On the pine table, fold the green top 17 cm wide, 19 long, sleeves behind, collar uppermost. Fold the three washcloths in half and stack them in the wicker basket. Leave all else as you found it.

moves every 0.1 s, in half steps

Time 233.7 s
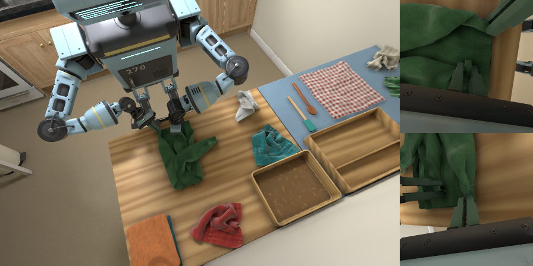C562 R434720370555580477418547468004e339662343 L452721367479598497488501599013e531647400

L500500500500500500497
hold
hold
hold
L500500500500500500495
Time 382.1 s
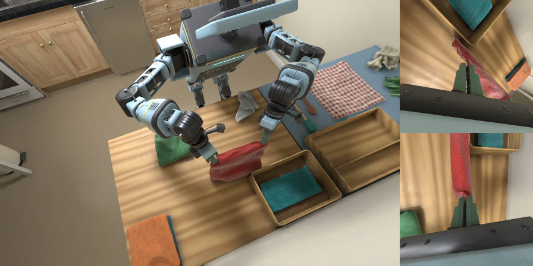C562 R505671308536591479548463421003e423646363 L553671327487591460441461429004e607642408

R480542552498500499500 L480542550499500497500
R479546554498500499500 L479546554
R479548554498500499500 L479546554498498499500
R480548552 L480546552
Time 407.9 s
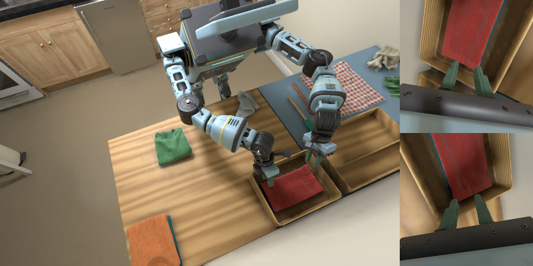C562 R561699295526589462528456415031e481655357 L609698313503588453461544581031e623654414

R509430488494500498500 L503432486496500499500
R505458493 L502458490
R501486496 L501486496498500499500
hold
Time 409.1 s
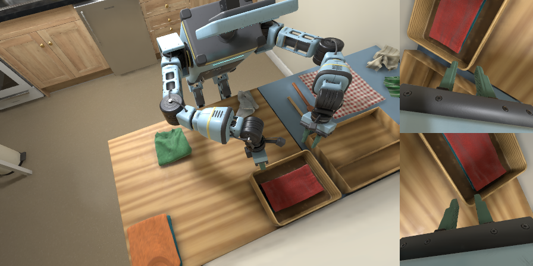C562 R554688312534591477502475403031e466650355 L605687333498592462443531576034e634648424

R476496557524518488500 L488498568512486513500
R476496557525518486500 L492502574512486513500
R474498554524518488500 L495506578514486514503e536500546
R479502554526516493500 L498508581516486515500e534498545
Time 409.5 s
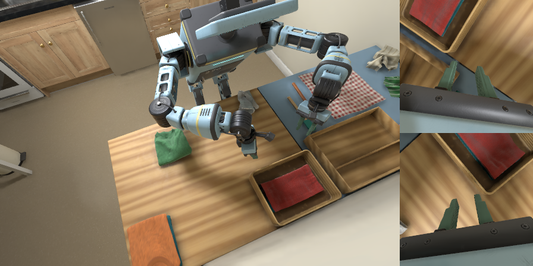C562 R549687322539591487489490401031e456653354 L604688347494595468434520572037e641648433

R482508553530512499500 L500508582516486515500e535506548
R485512550533510502500e494502500 L501508580515488517500e534508550
R485514550533512502500 L499510579515488517500
R485514550532512502500 L498510581516486515500
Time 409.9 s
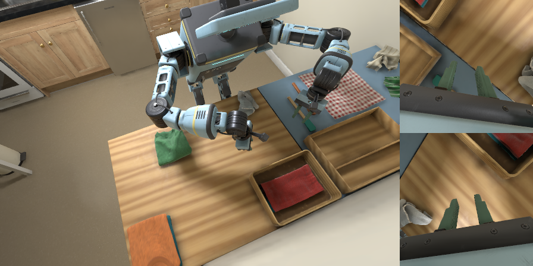C562 R545690334539592506478516404031e452655354 L604690366484596479425502566037e648649444

R485512550532512502500 L498506577515488512500
R484512552532512502500 L499504547510492508500
R485510550532512502500 L501502515
R485510550532510502500
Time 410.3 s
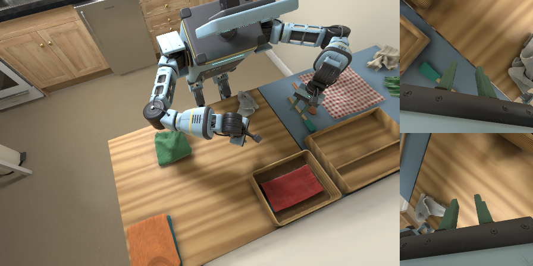C562 R542692345539589524470537412031e448659355 L604691375481597483421495562037e652651450

R485510550533510502500
R487510551533512502500e480520503
R487508551532512502500e473516504 L500500500
R485508550532512502500 Le500496504
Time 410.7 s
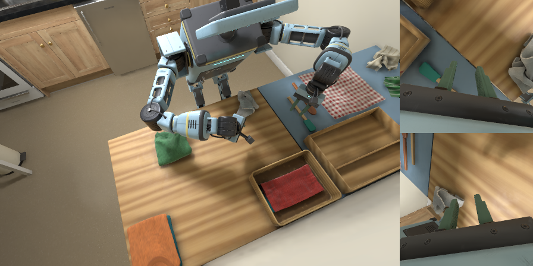C562 R539694355540583539463554424031e444663355 L604691375481597484421495562037e652651450

R485508550532512500500
R486508548532512502500
R489510549532512502500
R496516559530514495500
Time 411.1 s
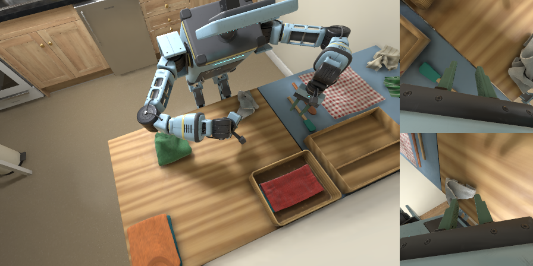C562 R536696367545570555456571445031e438668357 L604691375481597483421495562037e652651450

R506524567528518489500
R509528570526520489500
R511528571524520488500e464536520
R512528569524518488500e466536521
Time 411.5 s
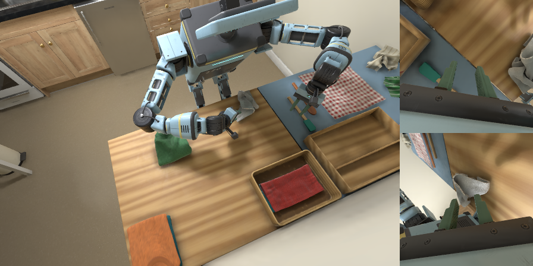C562 R538702382559555559456583466031e430677361 L604691375481597483421495562037e652651450

R509526564524518488500e470536521
R506516541516512491500
R503504514
hold
hold
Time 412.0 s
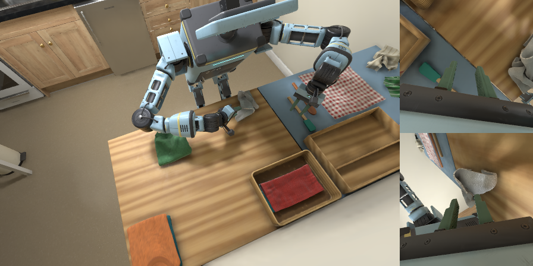C562 R539705389565546560458588477031e426682363 L604691375481597483421495562037e652651450

hold
R508508512
R519518522
R523522528
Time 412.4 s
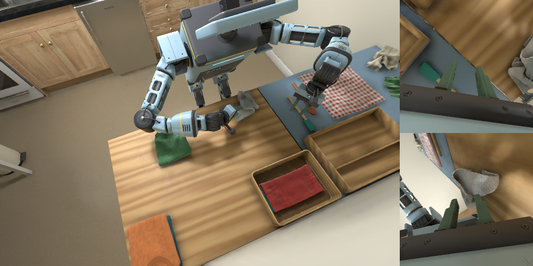C562 R542707392565546560458588477031e428683363 L604691375481597483421495562037e652651450

R523520528500500500497
R523520528
R521520528
R522518526
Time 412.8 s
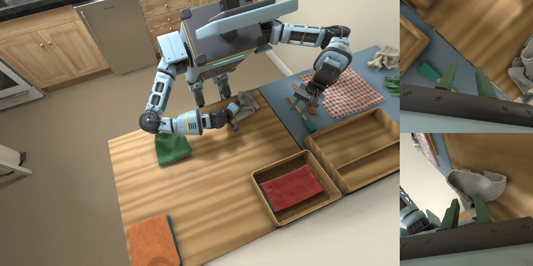C562 R547711398565546560458588477028e433686362 L604691375481597483421495562037e652651450

R520516525
R513510516
R504504506500500500497
hold
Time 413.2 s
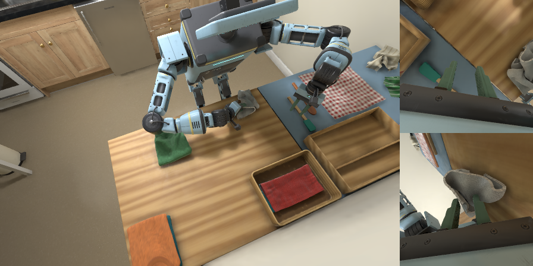C562 R549713401565546560458588477026e436688362 L604691375481597483421495562037e652651450

R498500499500500500485
hold
hold
hold
R500500500500500500496
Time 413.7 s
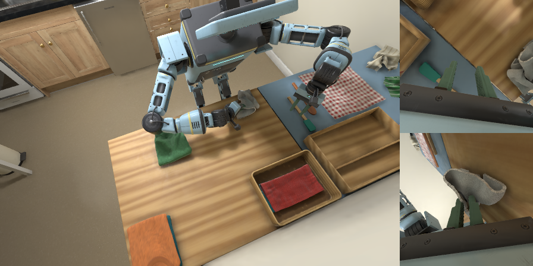C562 R549713401565546560458588477011e435688362 L604691375481597483421495562037e652651450

hold
hold
hold
R500500500500500500495
hold
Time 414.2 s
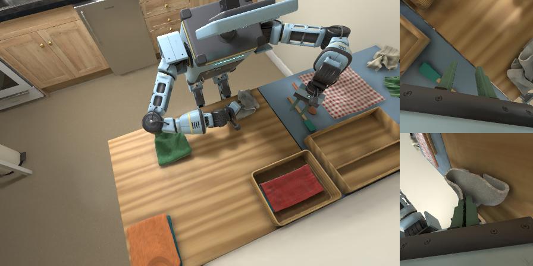C562 R549713401565546560458588477002e435688362 L604691375481597483421495562037e652651450

hold
hold
R497490492
R491480486
R487476484
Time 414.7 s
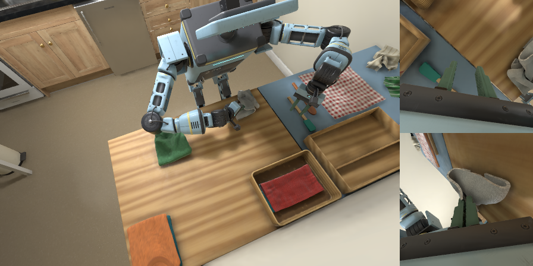C562 R548711399565547560458588477002e434687362 L604691375481597483421495562037e652651450

R488476487
R493484491e494484498
hold
hold
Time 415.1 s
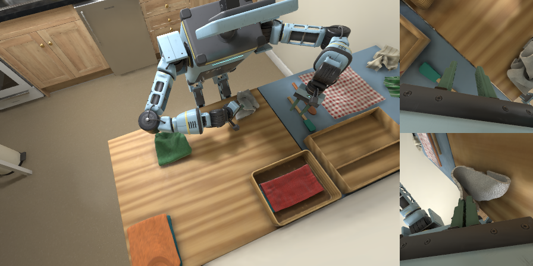C562 R546708398565547560458588477002e433684362 L604691375481597483421495562037e652651450

hold
hold
R496484481497500501500
R493468463495500502500
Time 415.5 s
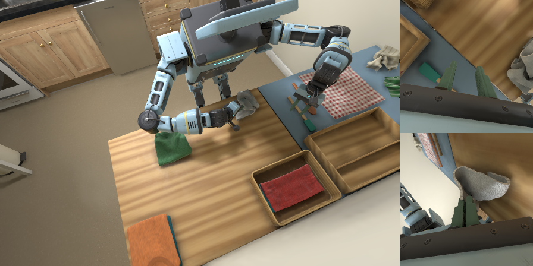C562 R546706395565548559458587476002e433683361 L604691375481597483421495562037e652651450

R492462454493498502500
R492464454491498501500
R492462454490500503500
R492464454492500503500
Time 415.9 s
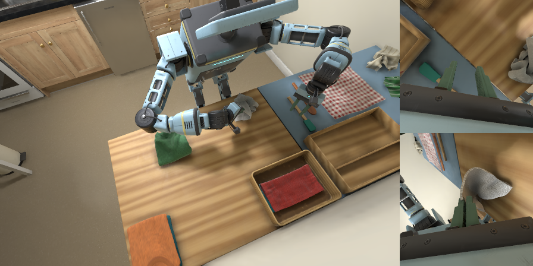C562 R544698385564552556456585471002e432678360 L604691375481597483421495562037e652651450

R494474448493500502500
R495488442494500500500
R494494438494500500500
R494494438494500500500e506488496
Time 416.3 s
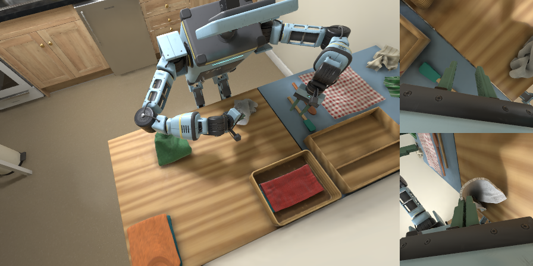C562 R543695373564555554456584467002e432676359 L604691375481597483421495562037e652651450

R496494438494500500500e508488495
R495494440494500500500e508488495
R494494440494500500500
R494492438494500500500
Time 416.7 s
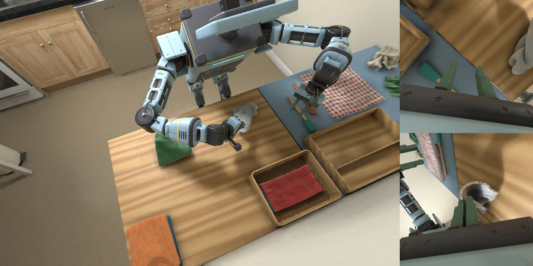C562 R541693359564557552457582463002e434673358 L604691375481597483421495562037e652651450

R494492438493500502500
R494496438493500502500
R494506440494500500500
R489518440494502500500
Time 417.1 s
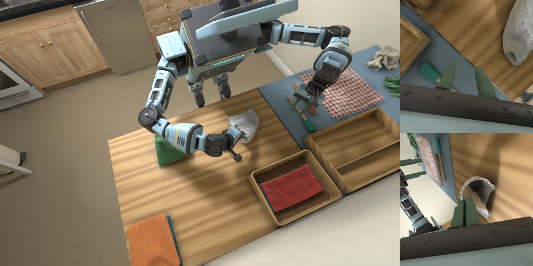C562 R540693346564559549457581460002e438672357 L604691375481597483421495562037e652651450

R486524441492504499500
R488524442492502499500
R489524440492502499500e517496496
R489522440494502500500
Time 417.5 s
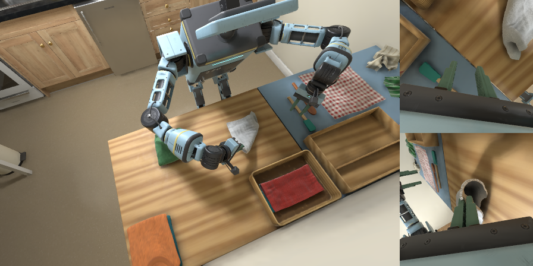C562 R537698333565561545457579456002e441673357 L604691375481597483421495562037e652651450

R488522442491502501500
R488526442491504501500
R489524440494504500500
R489522444494502500500
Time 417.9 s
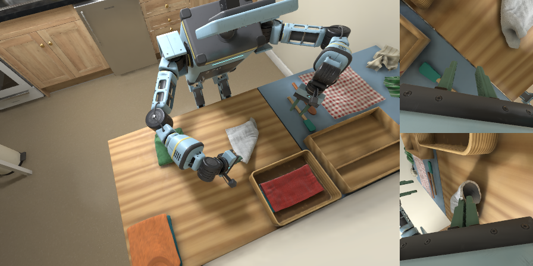C562 R535703321566563541456577454002e446673356 L604691375481597483421495562037e652651450

R492514465
hold
hold
hold
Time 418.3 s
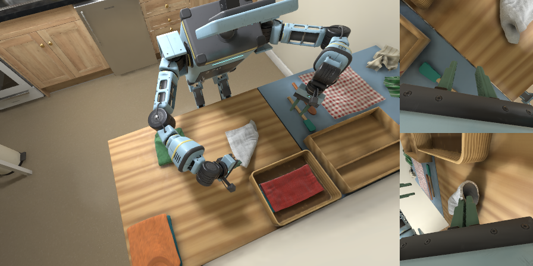C562 R534705318566564540456576453002e449673355 L604691375481597483421495562037e652651450

hold
R502502501 L471506497501498498500
R501506503 L441510496501496496503
R499508502 L429512496502494494500e475488458
